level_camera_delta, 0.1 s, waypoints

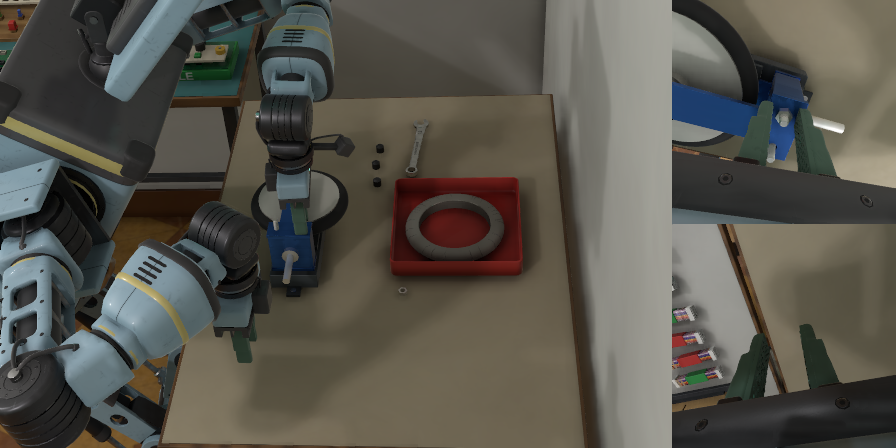R -225 1154 1064, 0 100 0, 10 0 99, 30. L -160 1195 1365, 0 100 0, -1 0 -100, 22. Base. Camera 1322, -6 66 75, 100 9 0

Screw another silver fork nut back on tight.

R500500500500500500500 L500500500500446500478 B500500500
